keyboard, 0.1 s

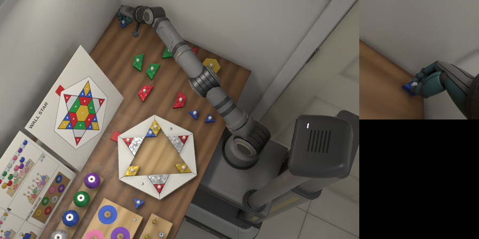R -69 1431 964, -15 98 13, -74 -20 64, 3, tips 12 29 104, 20 47 105, 5 42 104. Base. Camera 1461, 10 93 36, 99 -11 0

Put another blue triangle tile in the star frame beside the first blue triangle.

> r5 x3
